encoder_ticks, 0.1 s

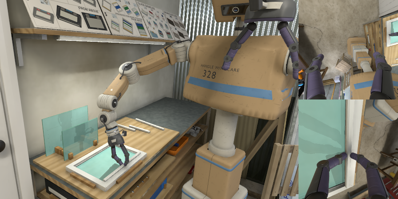R joints 64 36 -104 56 -50 22 8, 382 -301 49, -10 39 -92, -23 89 40, 6, tips 0 -11 144, 0 12 146. L joints 156 5 -145 82 -60 70 -117, 394 210 564, 0 0 -100, 0 -100 0, 126, tips 0 75 146, 0 -74 147. Torso joints 681. Base. Camera 879 355 607, -68 -68 -28, -72 70 4
2772,2459,860,2681,1478,2294,2139,6,0,-11,144,0,12,146,3822,2101,400,2986,1365,2845,716,126,0,75,146,0,-74,147,681,0,0,2048

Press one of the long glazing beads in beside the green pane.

2768,2454,859,2673,1482,2296,2137,0,0,3,138,0,-8,136,3823,2101,400,2986,1365,2845,716,126,0,75,146,0,-74,147,681,0,0,2048
